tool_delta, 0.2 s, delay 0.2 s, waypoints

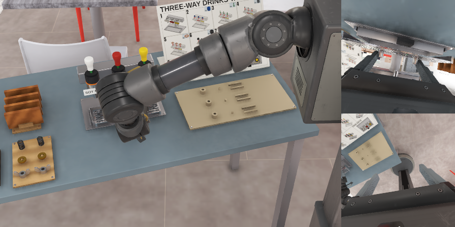R 475 684 1296, 0 100 0, 100 0 0, 110. L -184 1070 1219, -21 50 84, -97 0 -25, 102. Base. Camera 1131, -2 67 74, 100 3 0

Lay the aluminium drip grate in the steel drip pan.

R500501500 L482505534499500500490 B501500500
